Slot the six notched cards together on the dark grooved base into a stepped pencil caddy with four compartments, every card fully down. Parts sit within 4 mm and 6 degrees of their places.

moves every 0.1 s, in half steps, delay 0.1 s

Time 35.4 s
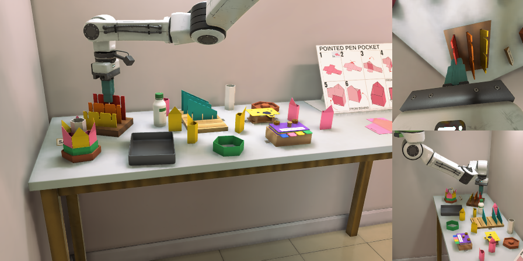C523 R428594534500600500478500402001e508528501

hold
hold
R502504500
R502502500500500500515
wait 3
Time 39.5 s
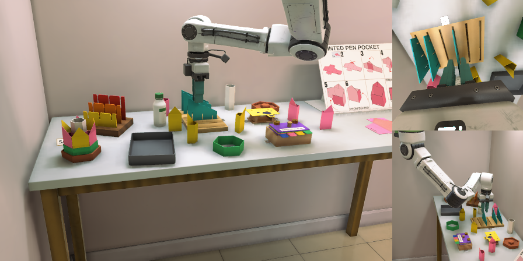C523 R501594537500600500524500403016e574536492

R500508500
hold
hold
R500500498500500500483
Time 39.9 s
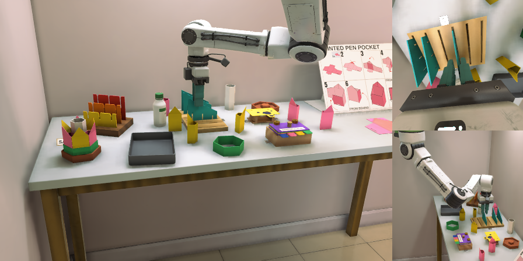C523 R501597537500600500524500403016e574537492

hold
hold
hold
hold
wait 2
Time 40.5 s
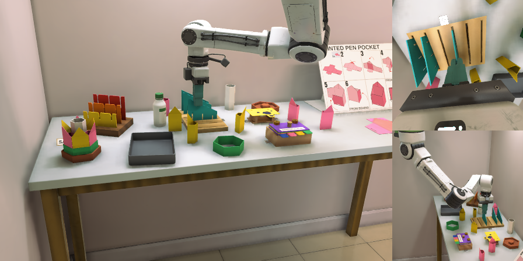C523 R501597537500600500524500403001e574537492

hold
R500496500
R500486500
R500472500
R500448502e506488506
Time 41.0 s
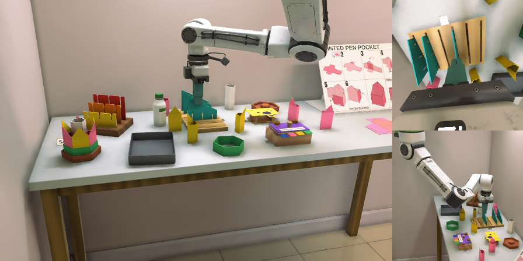C523 R501595537500600500524500403001e574537492

R502424502
R500402500
R496392498500504500500
R482398497500514500500
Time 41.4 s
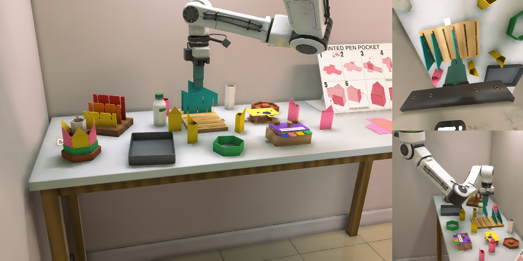C523 R502579537500600500524500403001e575532495

R468412496500524500500
R458436495500532500500
R456458495500536500500
R451476494498538500500
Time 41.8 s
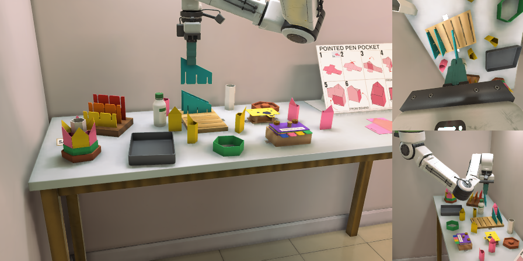C523 R495562537500600500506500400001e571526501

R451486494498540500500
R449494494500540500500
R451498494500540500500
R452498496500538500500e452512506
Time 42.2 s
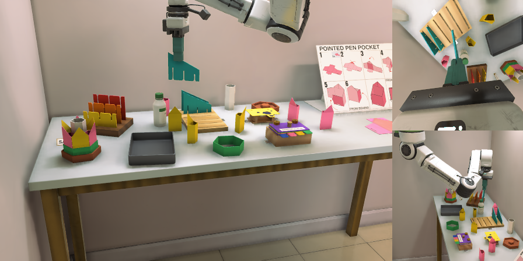C523 R484560535500600500477500403001e562526505

R451498494500538500500
R449500494500538500500
R451500494502540500500
R451500494502540500500
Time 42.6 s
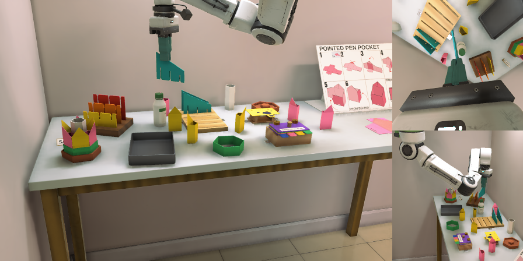C523 R474559534500600499451500413001e552528506

R451500494500538500500
R449500494500538500500
R449498494500540502500
R451498494500540502500
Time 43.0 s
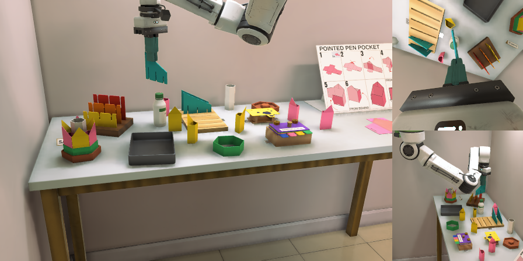C523 R465560533501600500431500427001e542528507

R452500496500538500500
R451500494500538500500
R451500494500538500500e449504494
R451498494502538500500
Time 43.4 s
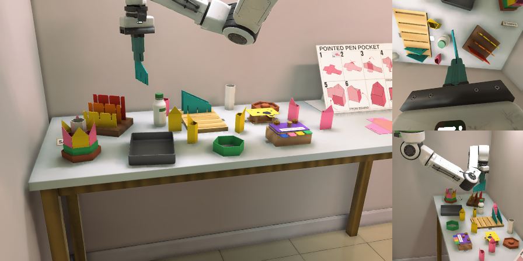C523 R453559532500600500412500453001e532528507

R449500492500538500500
R451498494500540500500
R452500496500540500500
R451500494502538500500
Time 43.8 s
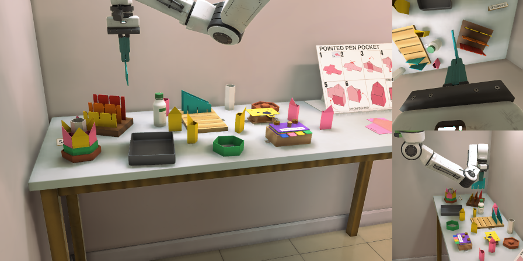C523 R443559531500600499402500480001e522528506

R451500494502538502500
R451500494500538502500
R452508496500538500500
R460526495500532500500
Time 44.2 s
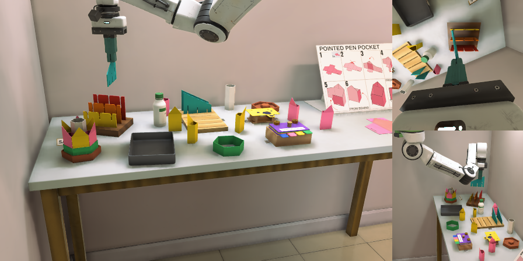C523 R433560530500600500400500507001e512526504

R470542496500524500500
R484542497500514502500
R494532498
R500516500
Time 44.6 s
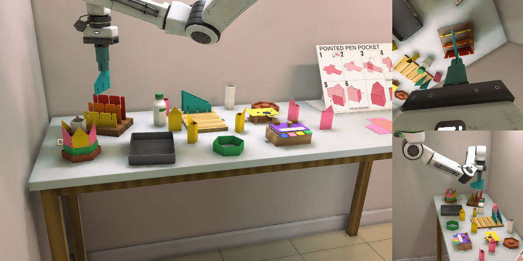C523 R427568529500600499403500522001e506527501

R500506500
hold
hold
R500508498
R500520498500498498500
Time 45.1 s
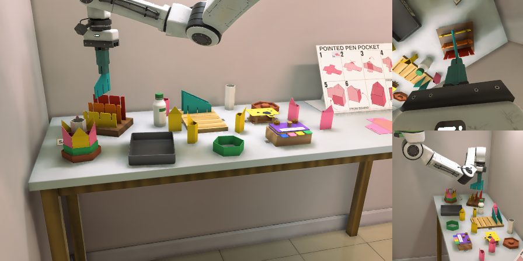C523 R427569529500600500402500522001e507528501

R500532500e495514488
R500538500
R500540500
R500540500
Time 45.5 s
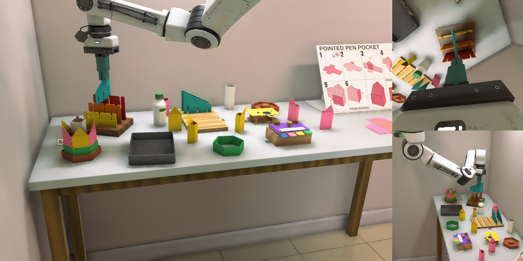C523 R427575529501600500402501521001e506530499

R500538498
R500534500
R500530500
R500526500
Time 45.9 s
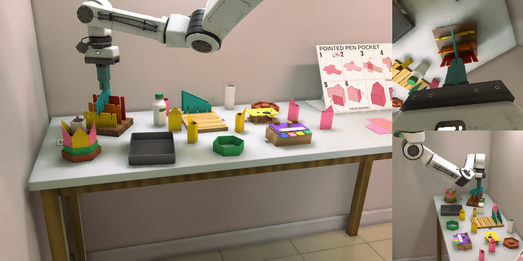C523 R427583529501600500402501521001e506533497

R500526500
R500526500
R500526498
R500524500
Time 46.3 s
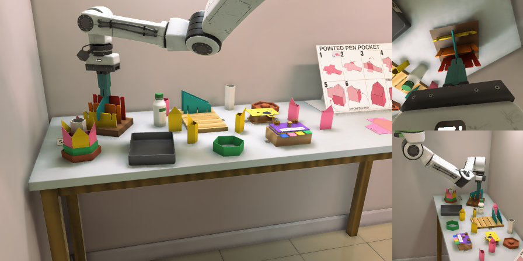C523 R427588529501600500402501521001e506534496

R500520500
R500514500
R500512500
R500512500
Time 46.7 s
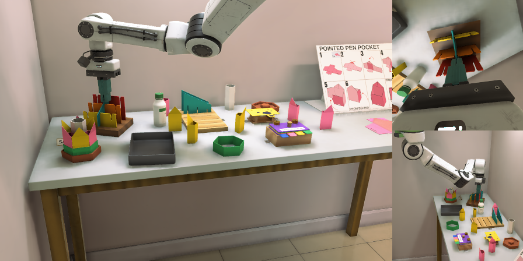C523 R427592529500600500402501521001e506535496

hold
hold
R500504500
R500502500500500500516
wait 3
